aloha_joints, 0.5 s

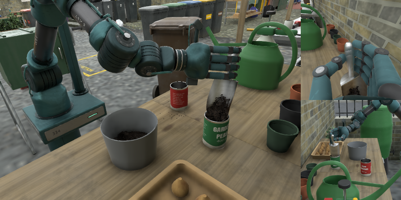R joints -8 38 97 -53 -21 44, 711 344 1079, 55 82 -16, 83 -52 18, 14, tips 0 -19 144, 35 11 146, 12 14 146, -12 13 147, -35 11 146. Camera 966 -201 1278, -66 57 -48, 68 73 -7
[-0.131, 0.662, 1.696, -0.917, -0.359, 0.777, 0.11, 0.000, -0.019, 0.144, 0.035, 0.011, 0.146, 0.012, 0.014, 0.146, -0.012, 0.013, 0.147, -0.035, 0.011, 0.146]

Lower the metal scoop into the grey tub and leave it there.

[-0.094, 0.691, 1.709, -1.019, -0.419, 0.758, 0.00, 0.000, 0.006, 0.133, 0.035, 0.002, 0.143, 0.012, -0.004, 0.137, -0.012, 0.002, 0.143, -0.035, 0.003, 0.143]
